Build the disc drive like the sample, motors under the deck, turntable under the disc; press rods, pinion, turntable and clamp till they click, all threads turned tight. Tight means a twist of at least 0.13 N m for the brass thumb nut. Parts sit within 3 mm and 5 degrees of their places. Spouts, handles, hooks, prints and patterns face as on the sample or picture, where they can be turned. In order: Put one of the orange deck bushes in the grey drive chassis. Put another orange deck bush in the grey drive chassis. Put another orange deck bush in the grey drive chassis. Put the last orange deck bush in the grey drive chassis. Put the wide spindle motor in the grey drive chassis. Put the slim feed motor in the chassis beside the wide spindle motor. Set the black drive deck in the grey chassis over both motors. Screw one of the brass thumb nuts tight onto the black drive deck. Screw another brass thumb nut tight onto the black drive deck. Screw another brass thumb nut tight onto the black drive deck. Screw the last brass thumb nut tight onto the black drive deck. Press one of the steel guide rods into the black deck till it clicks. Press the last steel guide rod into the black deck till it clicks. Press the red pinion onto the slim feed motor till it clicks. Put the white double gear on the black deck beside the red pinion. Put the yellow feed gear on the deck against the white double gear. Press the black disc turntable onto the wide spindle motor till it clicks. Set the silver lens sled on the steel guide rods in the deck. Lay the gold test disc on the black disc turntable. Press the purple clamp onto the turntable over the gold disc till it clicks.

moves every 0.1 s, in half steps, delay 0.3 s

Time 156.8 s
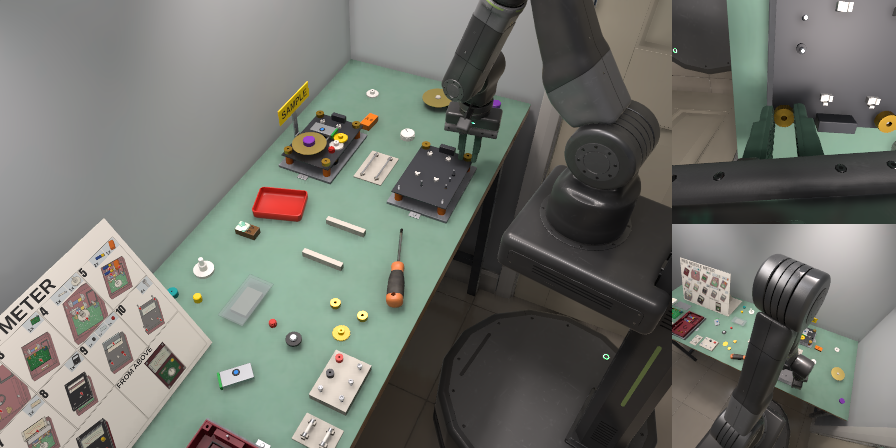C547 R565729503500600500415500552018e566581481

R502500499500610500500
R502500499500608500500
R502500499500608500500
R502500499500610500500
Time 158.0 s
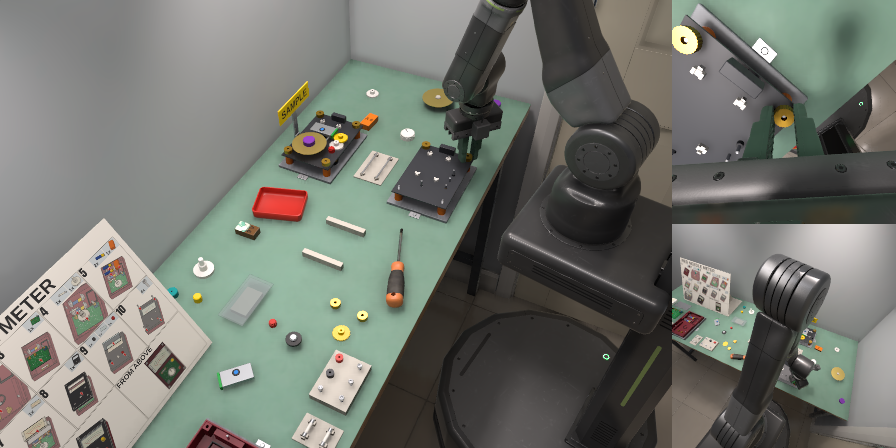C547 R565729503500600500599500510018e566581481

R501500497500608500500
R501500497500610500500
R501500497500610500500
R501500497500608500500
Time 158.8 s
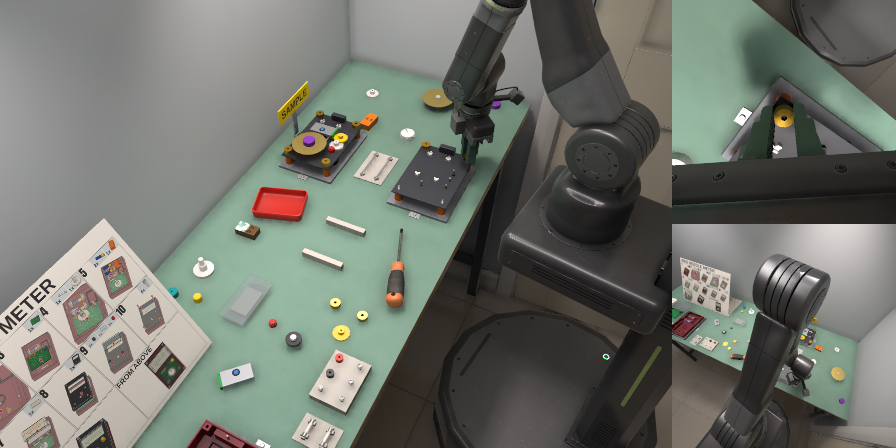C547 R565729503500600500502500400018e565581481

R499500498501522502500
hold
hold
R499500498500494500510
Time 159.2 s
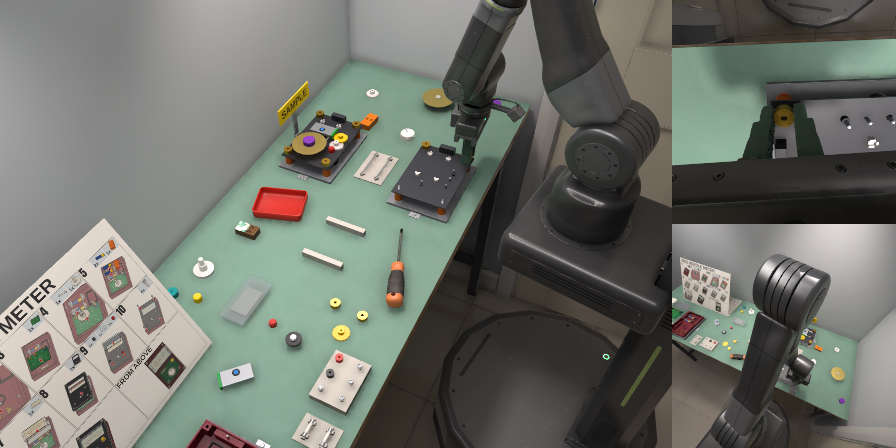C547 R565729503500600500454500411018e565581481

R499500498500482500505
R499500498500446500500
R499500498500408500500
R499500498500392500500
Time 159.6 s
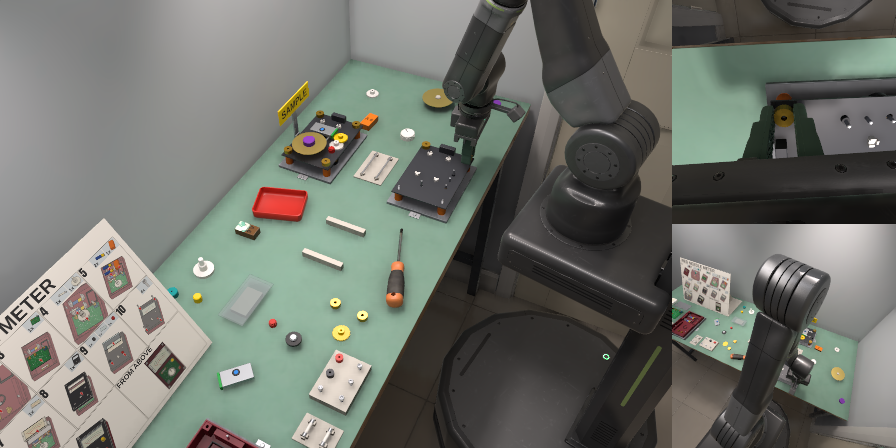C547 R565729503500600500459500409018e565581481

R502498499500390500500
R502498499500390500500
R502500499500390500500
R500500500500392500500
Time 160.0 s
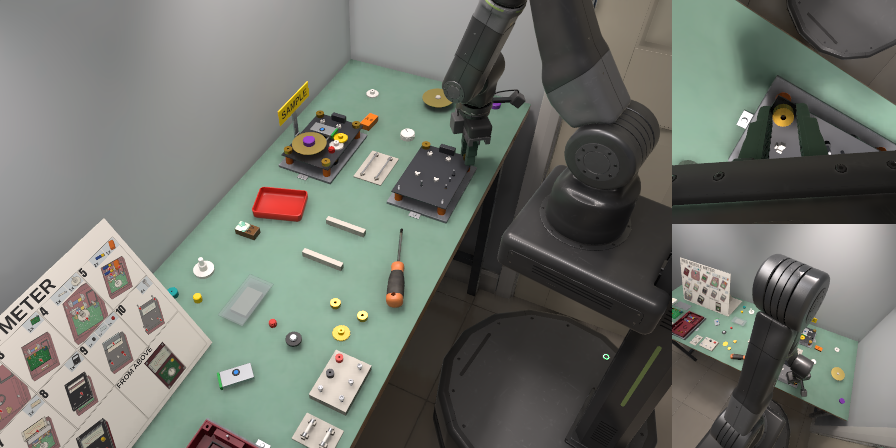C547 R565729503500600500532500405023e565581481

R500498500500392500500
R502498499500390500500
R502500499500390500500
R501500497500392500500
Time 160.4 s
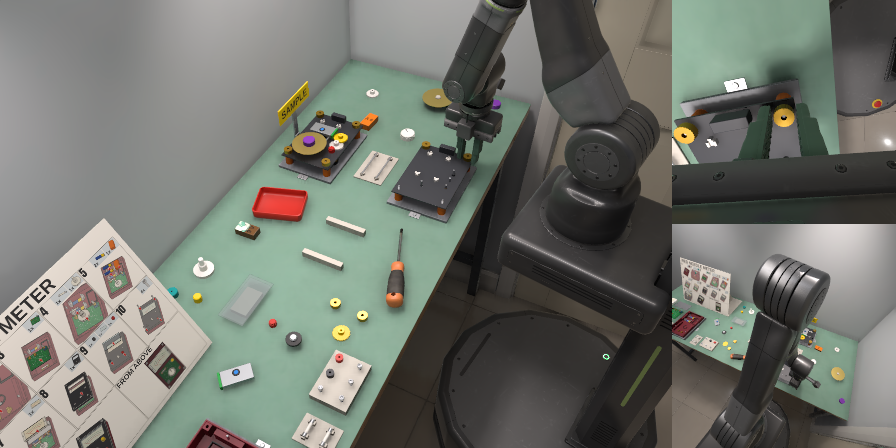C547 R565729503500600500592500460023e565581481

R499500498500392500500
R500498500500390500500
R502498499500390500500
R502500499500392500500
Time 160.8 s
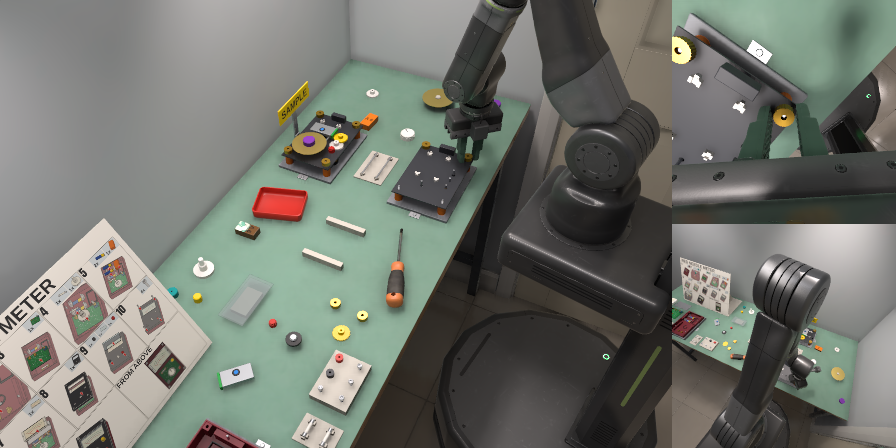C547 R565729503500600500592500540023e565581481

R502500499500392500500
R500500500500390500500
R500498500500390500500
R502498499502392499500
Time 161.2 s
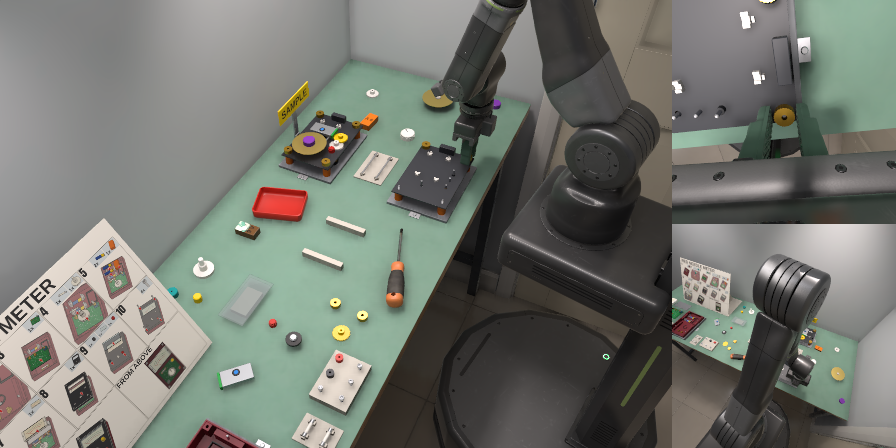C547 R565729503500600500532500595023e566581481

R502500499502392499500
R501500497500392500500
R499500498500390500500
R500498500500390500500
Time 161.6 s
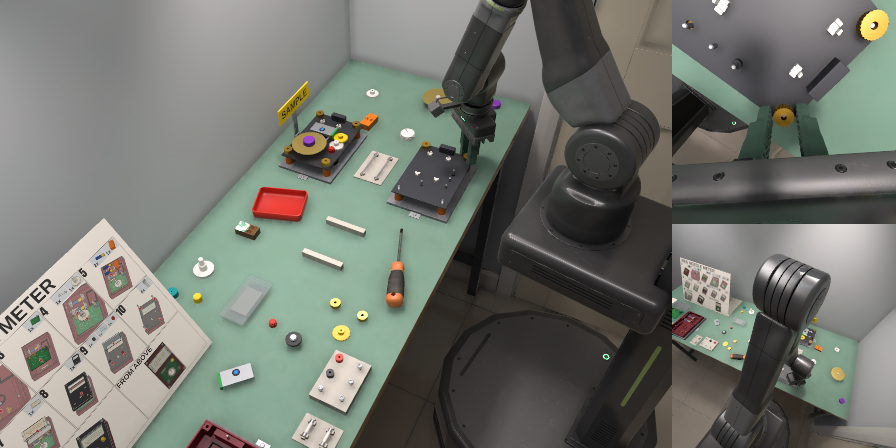C547 R565729503500600500452500588023e565581481

R502498499500392500500
R502498499500392500500
R502500499500390500500
R500500500500390500500
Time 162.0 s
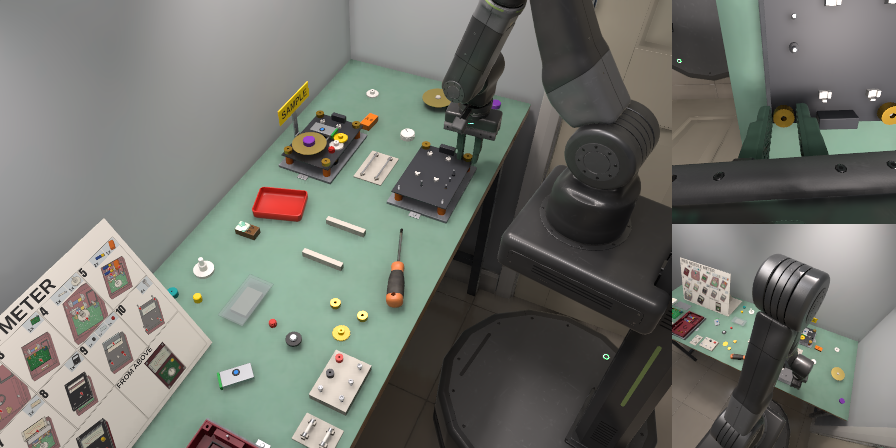C547 R565729503500600500403500524023e565581481

R500500500500400500477
R501500497500444500500
R501498497500496500500
R502498499500548500500
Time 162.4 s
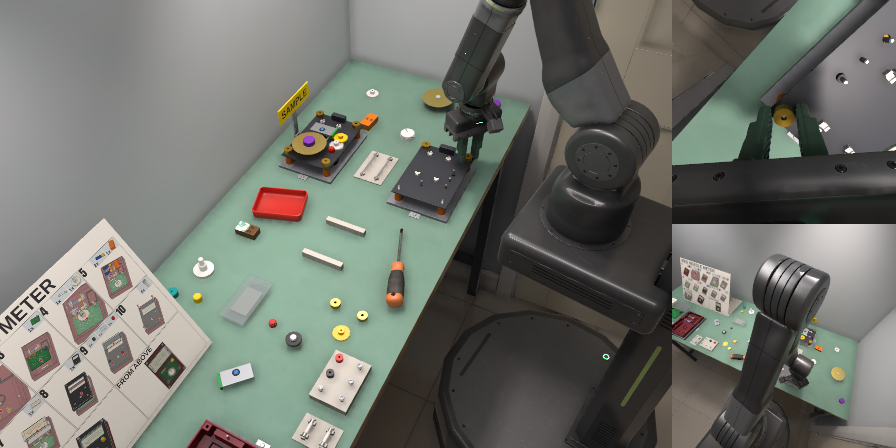C547 R565729503500600500415500447023e565581481

R500498500499586503500
R500498500501602502500
R500498500500604500500
R502498499500604500500
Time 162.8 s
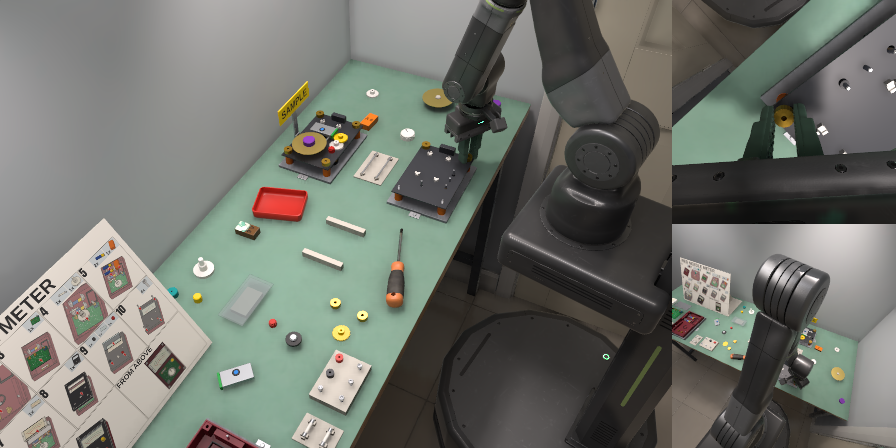C547 R565729503500600500404500472017e565581481

R502498499500604500500
R502498499500604500500
R502498499500604500500
R502498499500604500500
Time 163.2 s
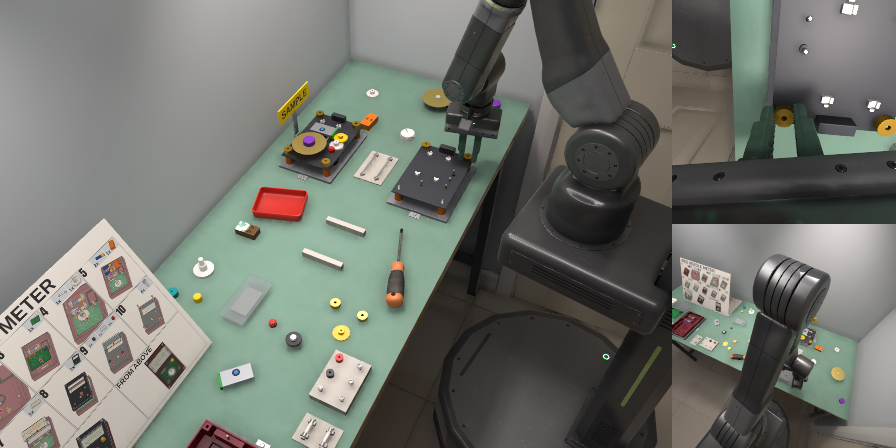C547 R565730503500600500413500548017e565581481

R502498499500606500500
R502498499500606500500
R502498499500604500500
R502498499500604500500
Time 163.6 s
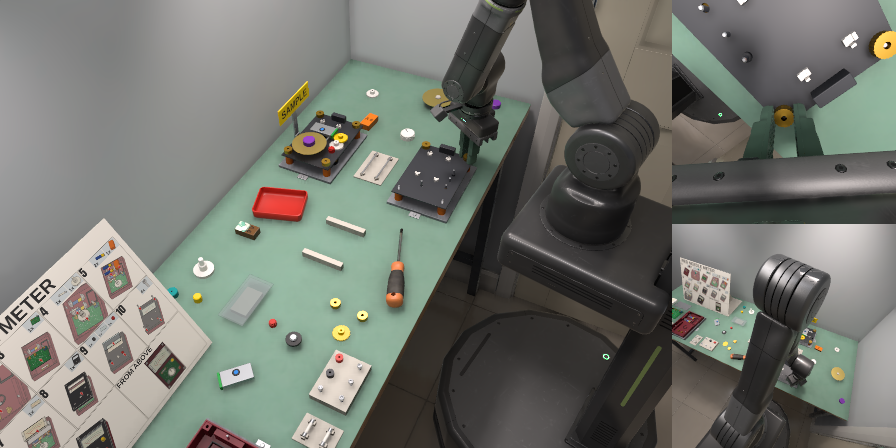C547 R565730503500600500473500596017e565581481

R502498499500604500500
R501498497500604500500
R501498497500606500500
R501498497500606500500
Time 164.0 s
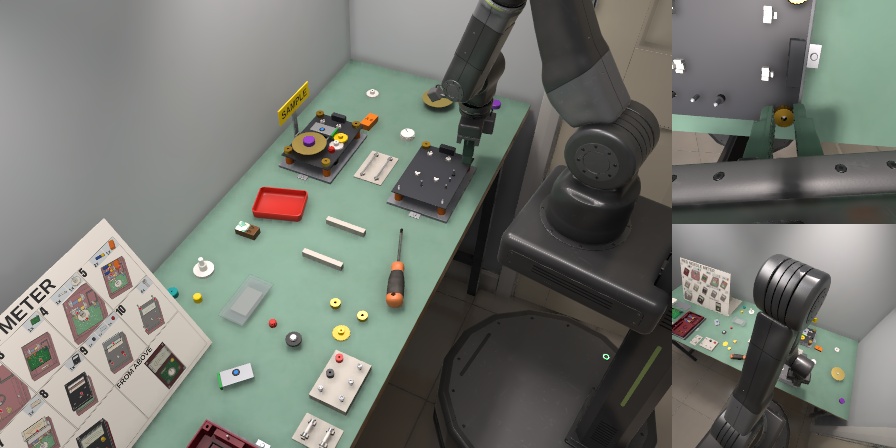C547 R565730503500600500550500587017e565581481

R500498500500606500500
R500498500500606500500
R502498499500608500500
R501498497500606500500
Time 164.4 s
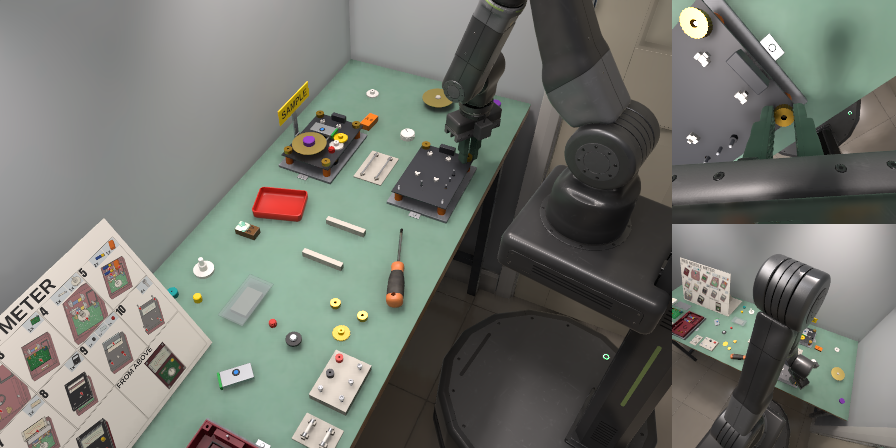C547 R565730503500600500596500526018e565581481

R501500497500606500500
R502500499500608500500
R502500499500606500500
R502500499500606500500
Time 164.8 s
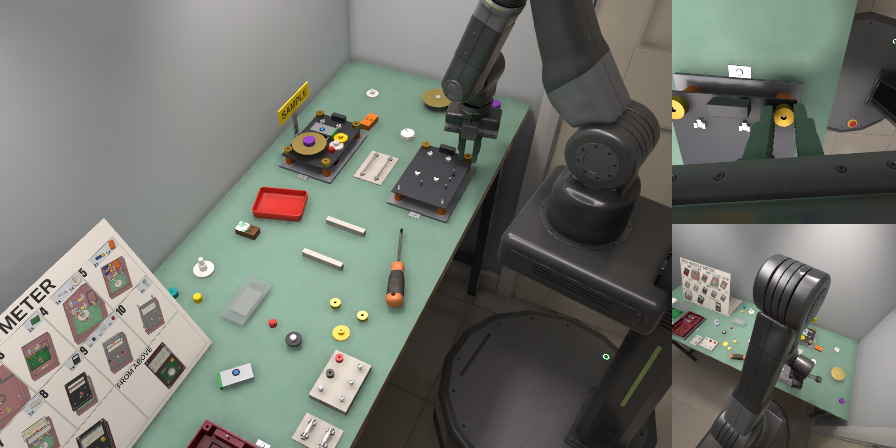C547 R565729503500600500586500449018e565581481

R502498499502600499500
R502498499502562499500
R501498497500524500500
hold
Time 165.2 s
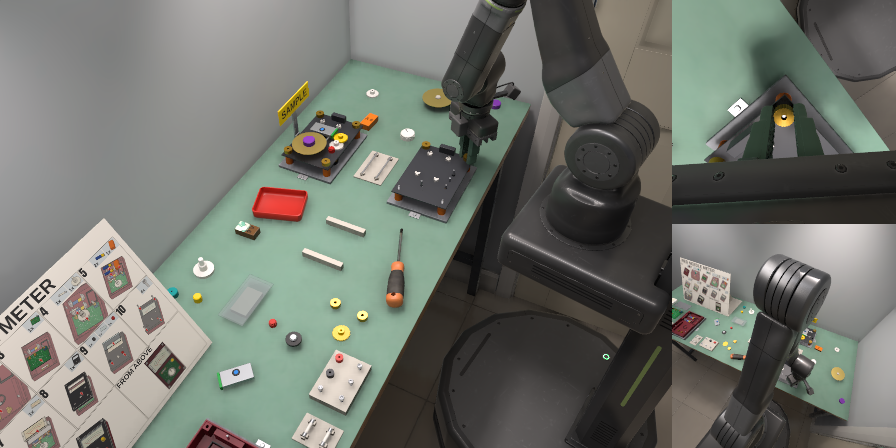C547 R565730503500600500526500404018e565581481

hold
R502500499500500500510
R502500499500500500508
hold
hold
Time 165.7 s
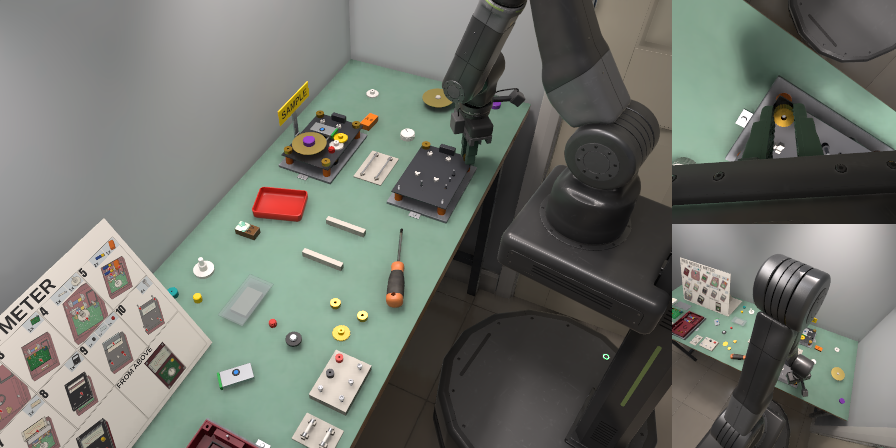C547 R565729503500600500516500401018e565581481

hold
R499498498
hold
hold
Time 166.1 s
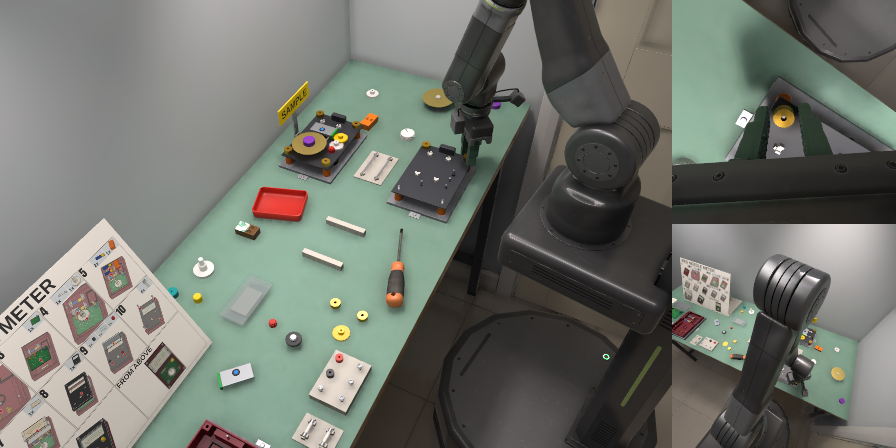C547 R566730503500600500516500401026e565581481

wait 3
R502486499
R501472497
R491468485500496500500
R477472469500488500500
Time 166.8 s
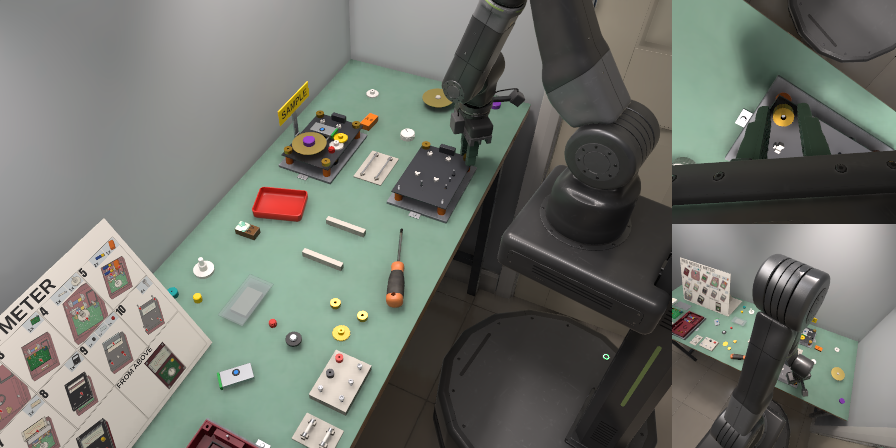C547 R565728503500600500516500401026e566580480

R457480447500470500500
R442488428500452500507
R433494419500434500500
R432498417498418501500
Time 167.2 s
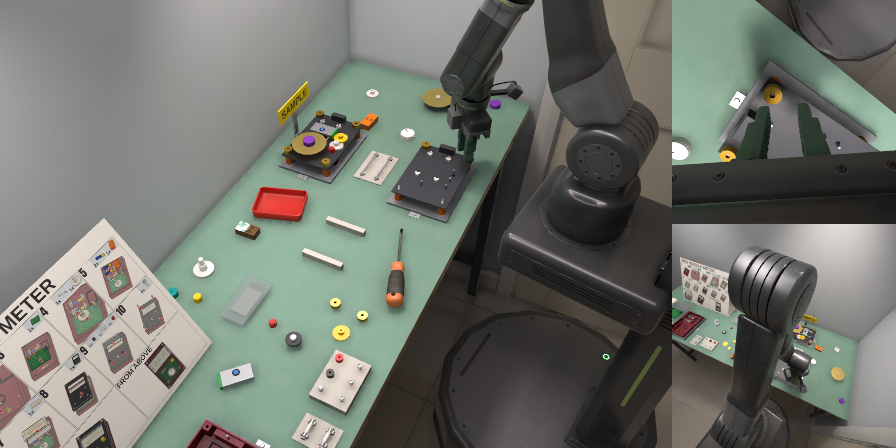C547 R560723496500600500528500404026e569575470

R432500417498408501500
R432500417498402501500
R432500417498400501500
R432500417498400501500
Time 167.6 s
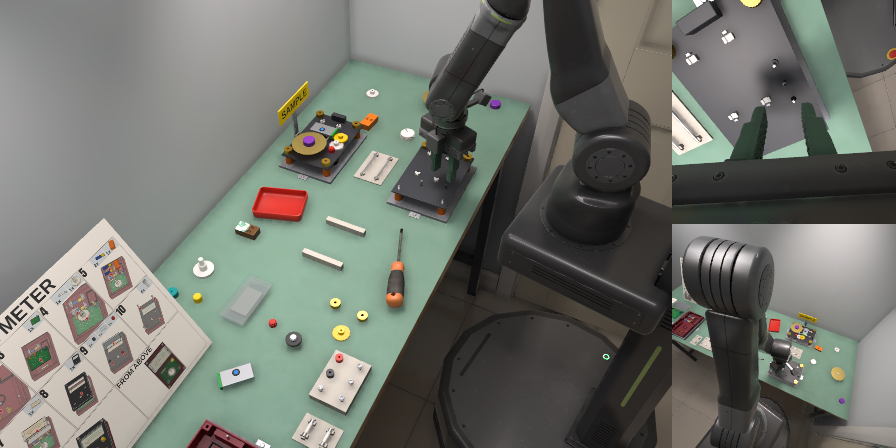C547 R545722479500600500576500435033e563575456

R432500417498400501500
R432500417500400500500
R430500418498400501500
R430498418498400501500
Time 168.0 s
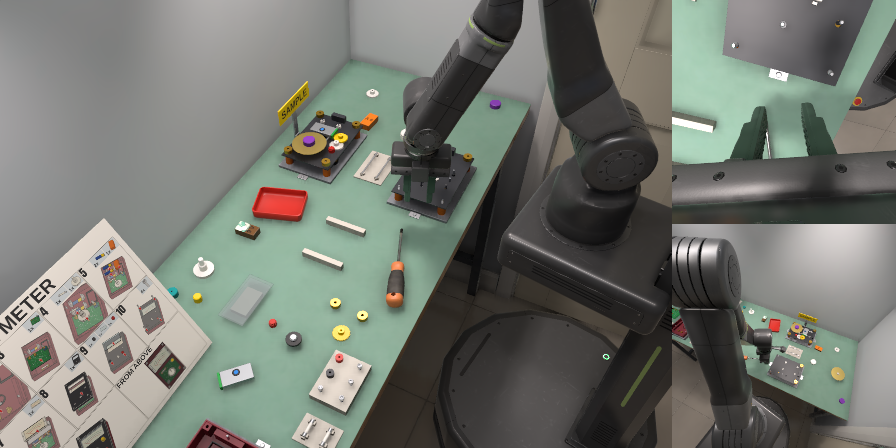C547 R530722460500600500600500505033e558577444

R433498419498400501500
R433500419500400500500
R433500419500400500500
R433502419498402501500
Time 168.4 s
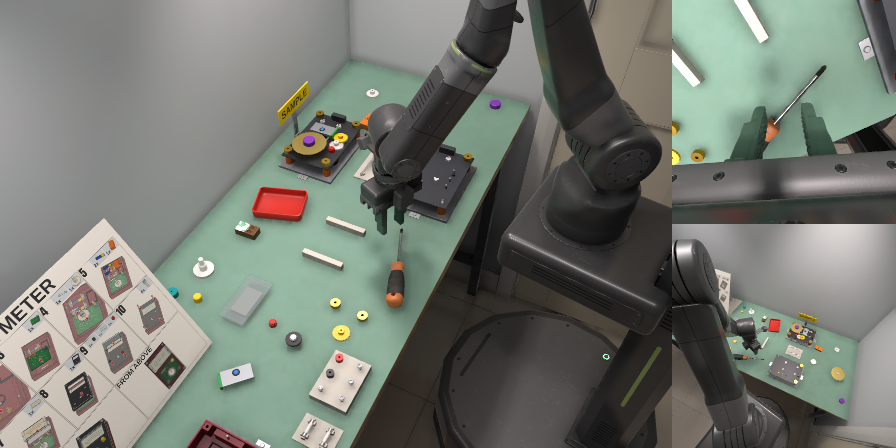C547 R515722442500600500569500573033e554580433

R434506421498408501500
R437514423498418501500
R448526436500436500500
R463536453500452500500
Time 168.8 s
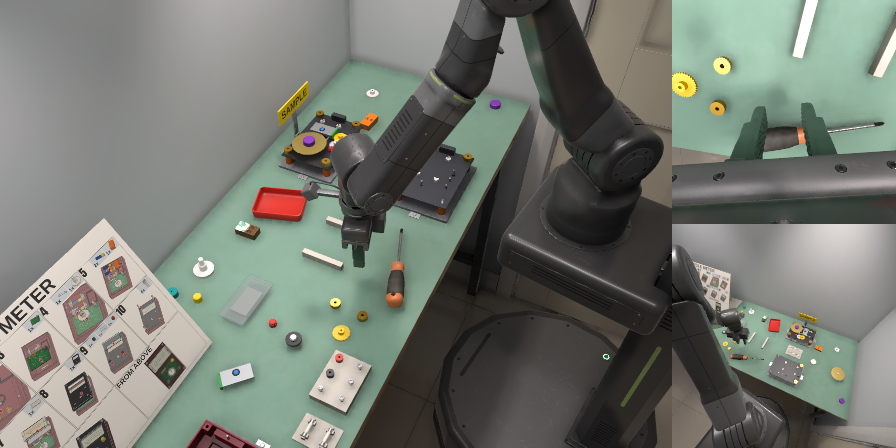C547 R499723424500600500502500600033e548585423

R479532474498472501500
R491524491498488501500
R500512500
hold
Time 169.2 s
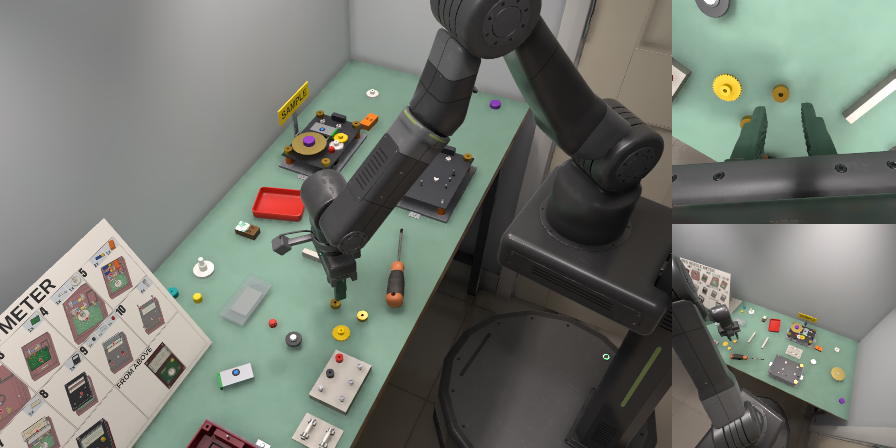C547 R490729413500600500465500594033e541593416

R503498501
hold
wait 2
R503498501
R504498503
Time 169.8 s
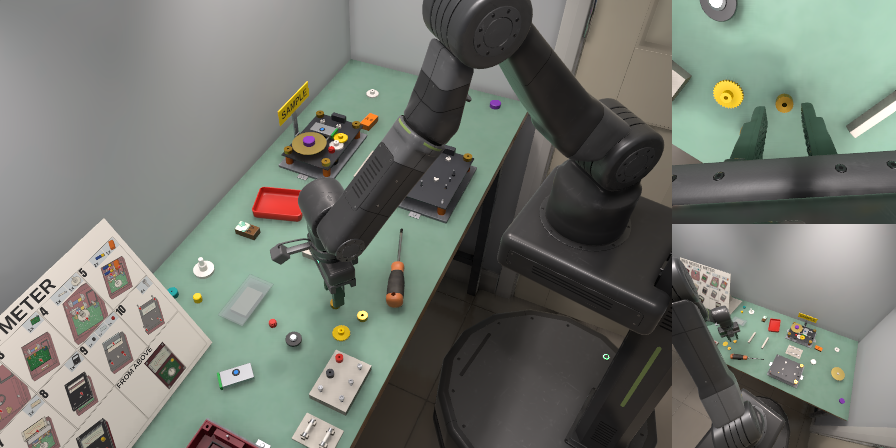C547 R490731413500600500463500593033e540594415

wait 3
R502508499
R502518499
R501526502
R501530502
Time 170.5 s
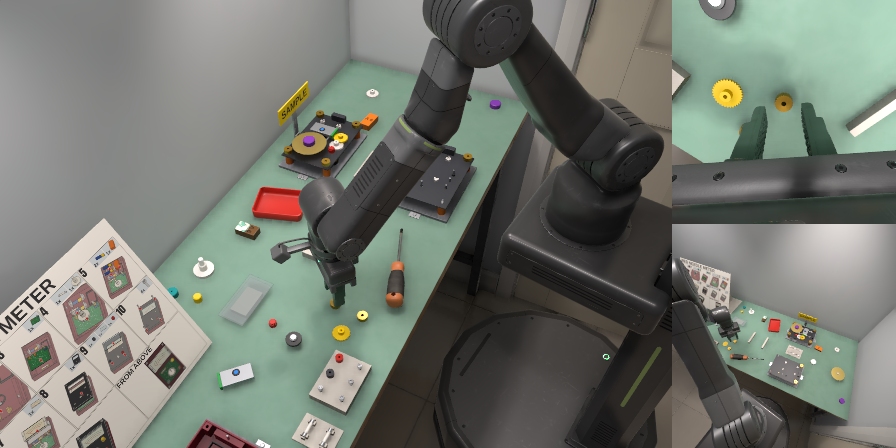C547 R490731413500600500463500593033e539595415

R503524501
R502514499
R503504501
hold
